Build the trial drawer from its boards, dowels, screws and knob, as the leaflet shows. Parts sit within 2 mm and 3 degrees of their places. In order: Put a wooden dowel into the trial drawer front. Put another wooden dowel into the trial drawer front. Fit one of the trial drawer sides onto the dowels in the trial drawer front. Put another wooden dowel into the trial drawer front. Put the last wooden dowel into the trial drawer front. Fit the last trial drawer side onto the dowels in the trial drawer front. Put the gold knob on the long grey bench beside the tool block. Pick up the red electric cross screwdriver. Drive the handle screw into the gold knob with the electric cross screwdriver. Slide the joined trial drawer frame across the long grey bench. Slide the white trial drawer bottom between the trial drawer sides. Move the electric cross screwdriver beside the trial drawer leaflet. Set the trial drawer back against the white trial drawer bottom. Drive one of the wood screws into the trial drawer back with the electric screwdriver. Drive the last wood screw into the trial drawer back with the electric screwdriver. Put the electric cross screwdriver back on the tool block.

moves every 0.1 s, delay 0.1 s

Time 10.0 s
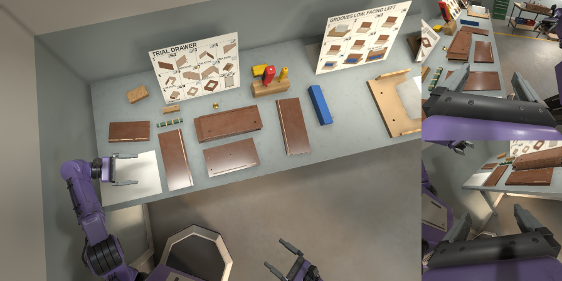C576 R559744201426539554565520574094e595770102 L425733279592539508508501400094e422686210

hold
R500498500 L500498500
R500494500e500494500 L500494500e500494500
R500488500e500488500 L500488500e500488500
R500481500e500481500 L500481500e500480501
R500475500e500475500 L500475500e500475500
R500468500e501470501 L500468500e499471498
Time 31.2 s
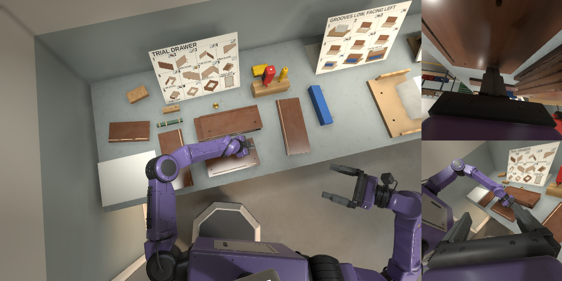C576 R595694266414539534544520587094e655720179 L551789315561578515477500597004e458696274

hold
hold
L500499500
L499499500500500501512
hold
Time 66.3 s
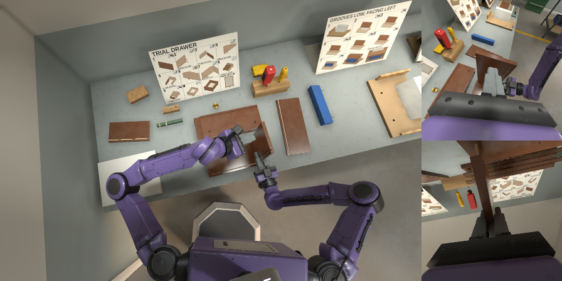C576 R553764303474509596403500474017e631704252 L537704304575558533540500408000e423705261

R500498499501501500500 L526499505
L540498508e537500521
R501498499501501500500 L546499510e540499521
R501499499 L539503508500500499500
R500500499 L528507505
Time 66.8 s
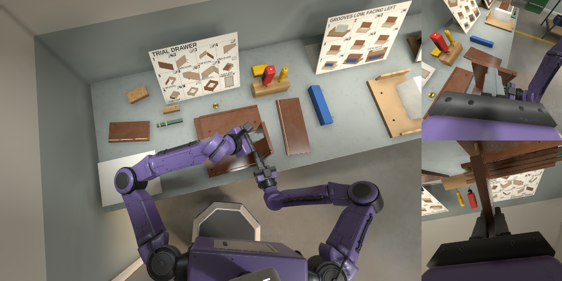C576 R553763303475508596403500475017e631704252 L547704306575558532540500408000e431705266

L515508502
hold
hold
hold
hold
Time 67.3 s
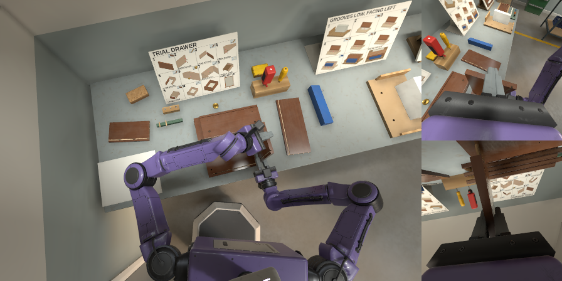C576 R553764303475508596403500475017e631704252 L554706308575557532540500408000e437706269

hold
R500500500 L499501499
R500502500 L499503500
R500504500 L499505500
R500506500 L500506500
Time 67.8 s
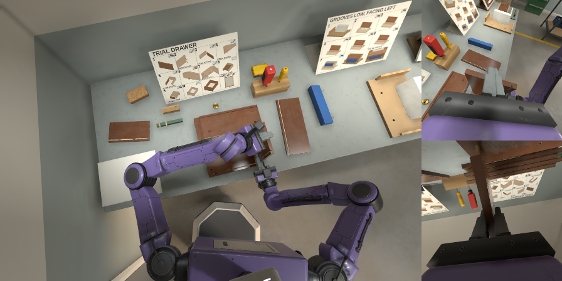C576 R553764303475508596403500475017e631705252 L554707308575557533540500408000e437706269

R500506500 L500507499
R500506499 L500507499
R500506500 L499507499
R500508500 L499507500500500501500
R500508501 L500506501
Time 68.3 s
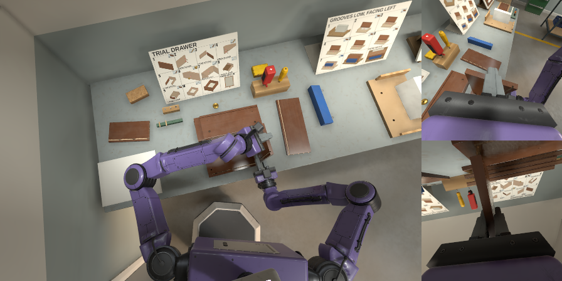C576 R553766302475507596403500475017e630706252 L554709307575557533540500408000e437707268

R500500501500500500500 L500500501500500500500
hold
hold
hold
hold
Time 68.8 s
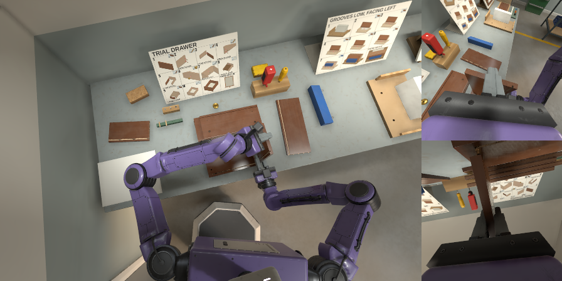C576 R553766303475508596403500475017e630706252 L554710308575557533540500408000e437707268

hold
L500500500
R500499500500501500500 L500502500
R500501500 L500504500
R500502500 L500506499
R500504500 L499508499
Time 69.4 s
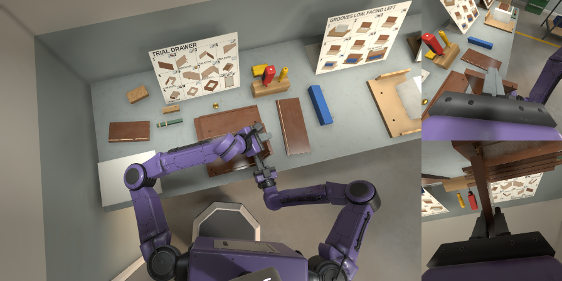C576 R553766303475508596403500475017e630706252 L554710308576557533540500408000e437708268

R500505500 L499510500
R500506500 L500512502499500501500
R500507500 L500514503
R500507500 L501516502
R500508500 L501517502
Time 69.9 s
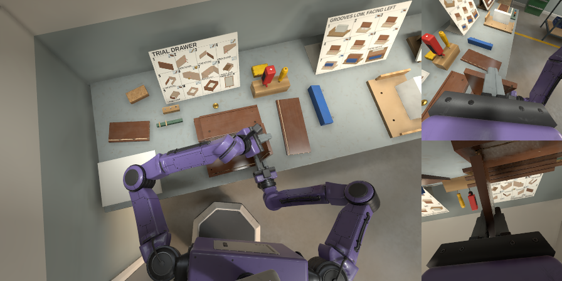C576 R553767303475508596403500475017e629706253 L554711307576556533540501408000e436708268

R500508500 L501518502
R500508500 L500520502
R500509500 L501521503
R500509500 L501522503
R500509500 L501524503
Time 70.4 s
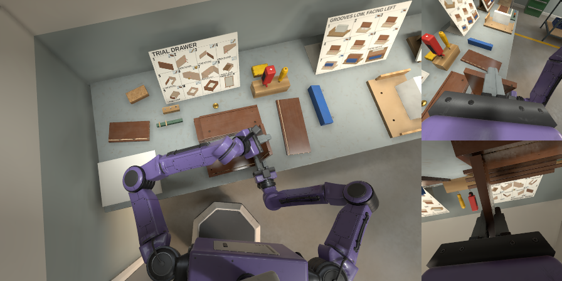C576 R553768303475508596403500475017e629707253 L554712307577554534540501408000e435710267

R500510500 L501525503
R500501503500500500500 L501502504499500500500
L501501505
hold
hold
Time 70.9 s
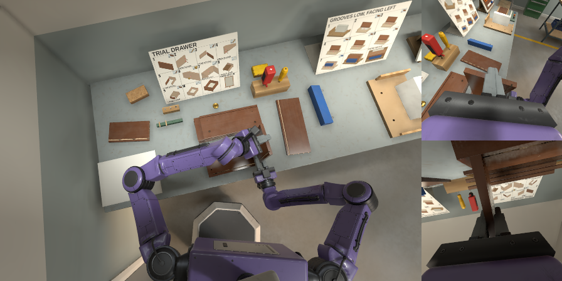C576 R553769303475508596403500475017e628708253 L554712307578553534540501408000e435711267

hold
L500501500500500501500
R500500500
hold
hold
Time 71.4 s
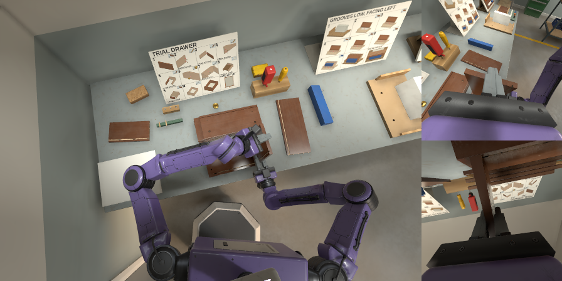C576 R553769303475508596403500475017e629707253 L554712308577554534540501408000e435710267

hold
R500500500500500500523 L498489500500499501500
L493481502499496501518
L476488509497488504500
L458507515495479506500
L442527520494472508500
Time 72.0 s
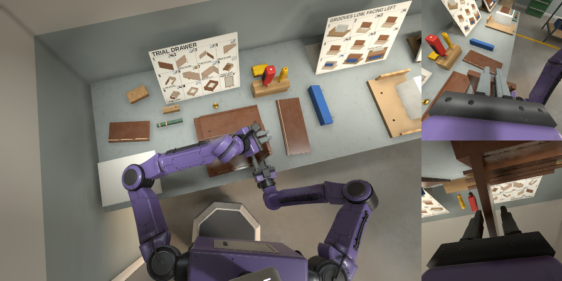C576 R553769303475508596403500474040e629707253 L552709309575555536543501410018e434707267

L434537522495469508500e465500481
R500501498 L431542523497470507500e465504478
R502500496 L431544524498471505500e465510475
R503500491 L431545523500473504500
R504499486 L431545523501474503500
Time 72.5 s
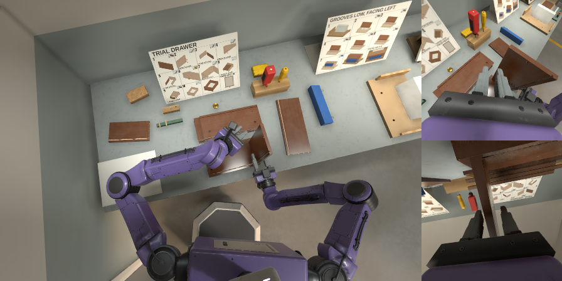C576 R553769303475508596403500475040e629708253 L528721316552564557573501432018e422707260

R505499480 L432545522503475502500
R506498476 L432544521504476500500
R507498473 L433545520504477499500
R506498472 L433544520505477499500
R500502475499501499500 L433545520506478498500e482513471
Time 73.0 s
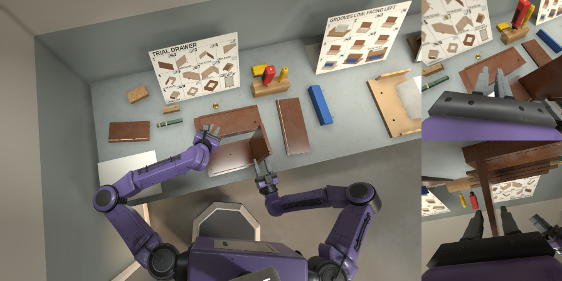C576 R556768295475508596403500475040e632708251 L501739325529563572592503460018e410710248

R493506479498501499500 L433545520507478498500
R484510485 L434545519507479498500
R478510490499500500500 L434545519507479498500
R475504495502499502500 L434545519508480498500
R475496499505499504500 L434546519508480498500
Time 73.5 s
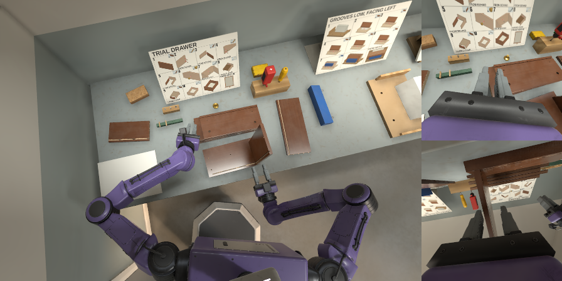C576 R553770287475510596403501475040e630713251 L475756332508556583599503489018e403715237

R477490503507500504500 L435546519508481498500
R479489506506500503500 L436545520508482499500e502517493
R482492506503500500500 L440544520508484500500
R485495506499500499500 L447543518507486501500
R487498504496500498500 L462541513505490501500
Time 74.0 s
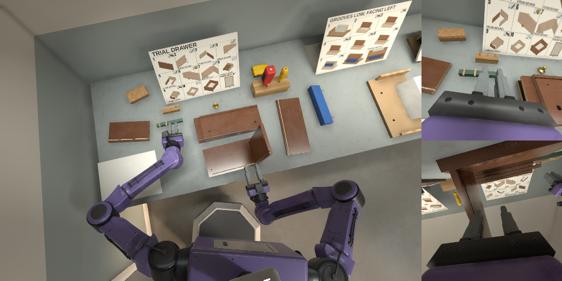C576 R544768288475503597403498475040e623718254 L449774339487546588599500514018e403720233

R490500503495500498500 L478537507
R493501502496500498500 L491526503
hold
L500505500
hold
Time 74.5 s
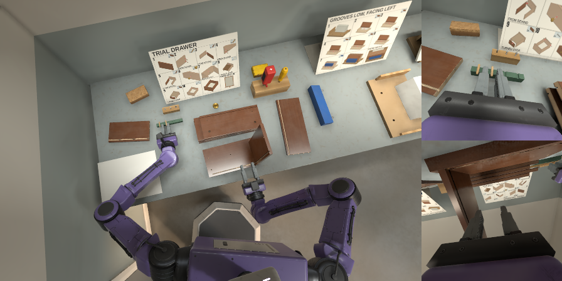C576 R540768289475508597403500475040e621717256 L439787343479542588597500523018e406725234

hold
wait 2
L501503503
L501506506
L500507509501500500500
L499506510
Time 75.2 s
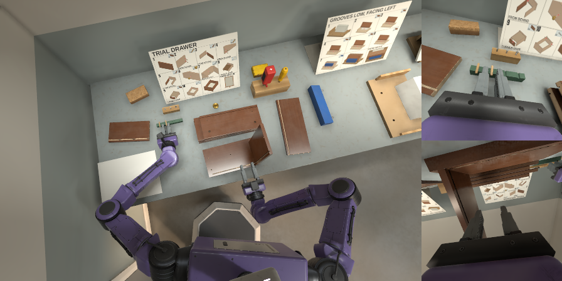C576 R540768289475508597403500475040e621717256 L439788344479542588597500523018e406726235

hold
hold
hold
hold
L500500500500500500482
hold
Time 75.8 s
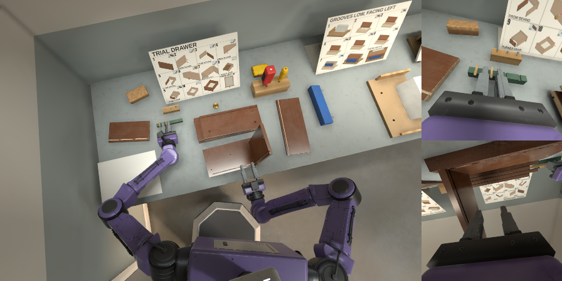C576 R540768289475508597403500475040e621717256 L439789346479542588597500523018e408727236

hold
hold
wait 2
L501486500499500499500
L502473497497500498500
L509469482486498491500
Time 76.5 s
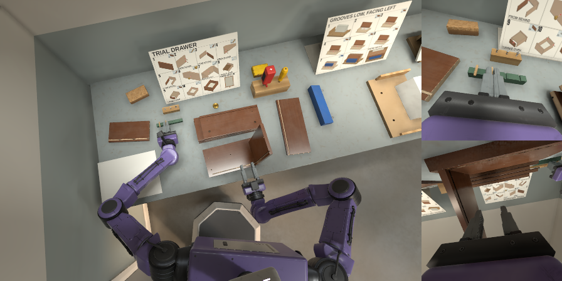C576 R540768289475508597403500475040e621717256 L439788346479542588597500523004e408727236

L520474464475495482500
L533482449466489473500
L544487442462483467500e494482500
L553492440461476463500
L559496441461470461500
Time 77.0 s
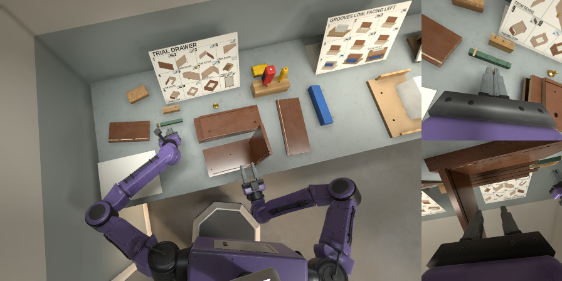C576 R540768289475508597403500475040e621717256 L449779331487573567591482538004e402717234

L563500443461466460500
L566503446461465460500
L569505449460467462500
L571505453458471465500e520524515
L569503460459477470500
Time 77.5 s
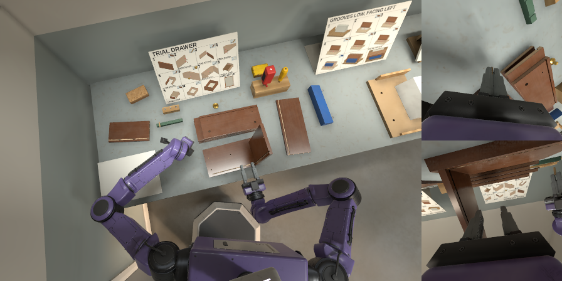C576 R540768289475508597403500475040e620716256 L474779311515596522550473583004e406719239

L563503468462484475500
L546509479472491483500
L528516488483495490500
L512516494
hold
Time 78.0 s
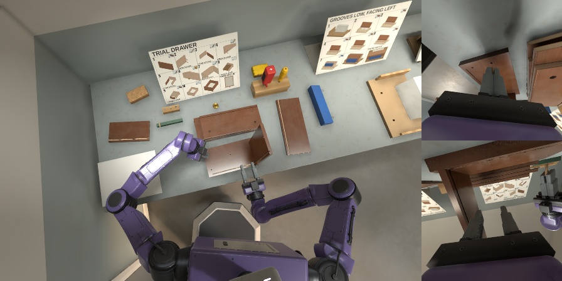C576 R540768289475508597403500475040e620716256 L493783301540591488529499596004e415727245

hold
hold
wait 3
L500501500
L501503500
L501505500
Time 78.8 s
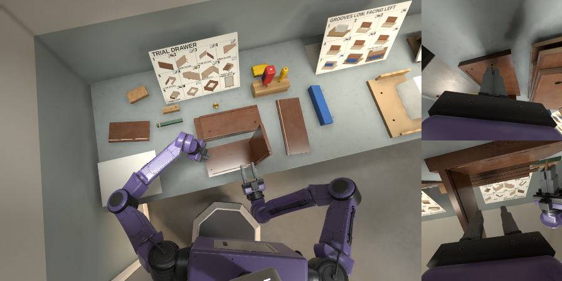C576 R540768289475508597403500475040e621716256 L494785301541591488528500596004e415729245

L501507500
L500507500
L500508500
L500507500
L500508500
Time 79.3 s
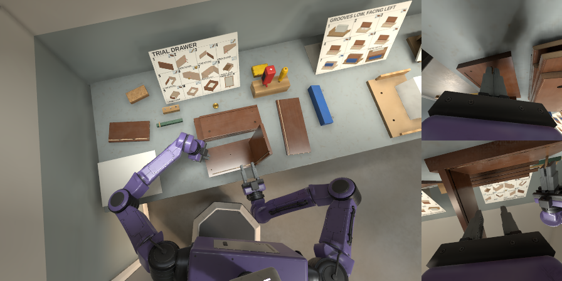C576 R540768289475508597403500475040e621716256 L494787301541591488529500596004e416730245

L500508500
L500510500
L500510500
L500511500
L500512500
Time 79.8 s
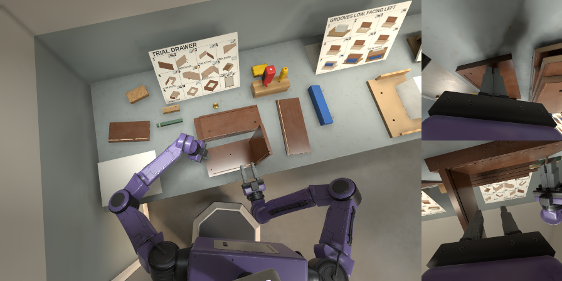C576 R540768289475508597403500475040e620716256 L494789301541590488529500596004e416730245

L500514500
L500500501
L500499501500500501500
hold
hold
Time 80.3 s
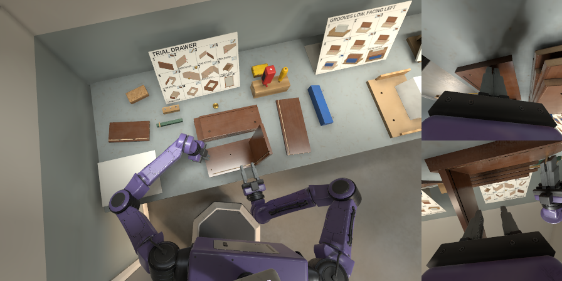C576 R540768289475508597403500475040e620717256 L494790301541590488529500596004e416730245

hold
hold
L501498499500500500512
hold
L500499499
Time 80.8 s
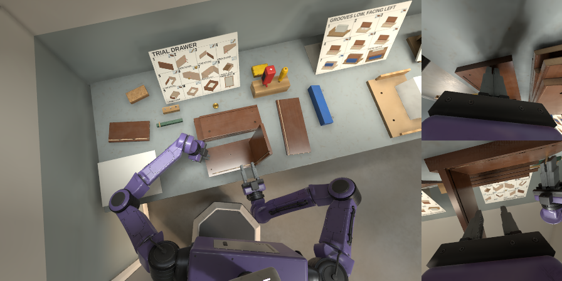C576 R540768289475508597403500475040e621716256 L494790301541590488529500596015e416730245

hold
L500498500
L500489500
L496479503503502501500
L484469511511506504500
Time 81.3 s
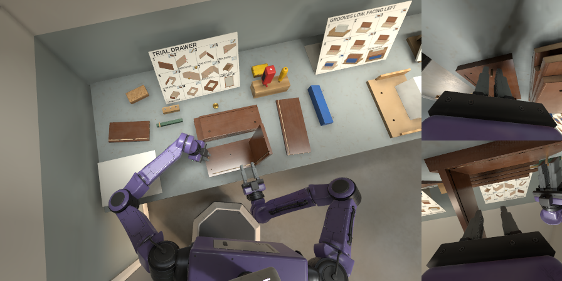C576 R540768289475508597403500475040e621716256 L494788301541590488529500596016e416730245

L468466521521512507500
L451469533532519512500
L439477541539524517500
L431486546543527522500
L428492548543528527500e476481474
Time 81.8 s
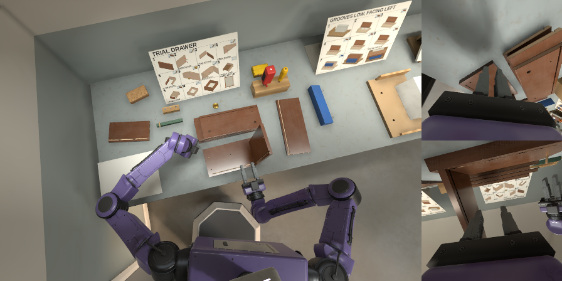C576 R540768289475508597403500475040e620716256 L479777311528595513549474583016e409721242

L426498548541527531500e480486474
L427503547539526535500e485492477
L427508547536524538500
L429513545533522540500
L434519541529519540500
